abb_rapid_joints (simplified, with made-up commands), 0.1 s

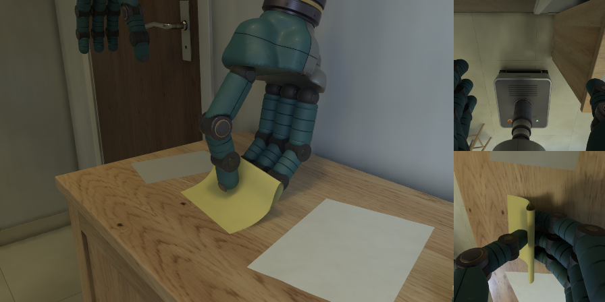R joints 10 66 -36 68 6 63 -27, 610 -545 38, -39 2 -92, 92 -5 -39, 0, tips 0 -15 231, 37 15 234, 0 13 233, -37 16 235. L joints -34 52 -17 99 -8 39 119, 650 -60 187, 0 0 -100, 0 -100 0, 202, tips 0 120 232, 37 -117 234, 0 -117 234, -37 -117 234. Torso joints 191. Camera 252 -995 279, 57 75 -34, 80 -61 -2
T_ROB_R: MoveAbsJ [10.1,65.5,-36.3,68.3,6.4,63.3,-26.5], v10, fine, tool0;
T_ROB_R: g_MoveTo 0.0;
T_ROB_R: Set_thumb [0.0,-14.8,230.9];
T_ROB_R: Set_index [36.8,15.4,234.3];
T_ROB_R: Set_middle [0.0,12.5,233.0];
T_ROB_R: Set_ring [-36.8,15.7,234.9];
T_ROB_L: MoveAbsJ [-34.2,51.7,-17.5,98.7,-7.9,38.8,118.7], v10, fine, tool0;
T_ROB_L: g_MoveTo 201.7;
T_ROB_L: Set_thumb [0.0,119.6,231.8];
T_ROB_L: Set_index [36.8,-116.9,234.5];
T_ROB_L: Set_middle [0.0,-116.9,234.5];
T_ROB_L: Set_ring [-36.8,-116.9,234.5];
Set_torso [190.6];

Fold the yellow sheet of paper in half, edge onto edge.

T_ROB_R: MoveAbsJ [10.0,64.9,-36.1,69.2,6.6,61.9,-26.8], v40, fine, tool0;
T_ROB_R: Set_thumb [0.0,-15.5,230.6];
T_ROB_R: Set_index [36.9,16.0,234.7];
T_ROB_R: Set_ring [-36.9,16.6,234.9];
T_ROB_L: MoveAbsJ [-34.2,51.7,-17.4,98.7,-7.9,38.8,118.7], v10, fine, tool0;
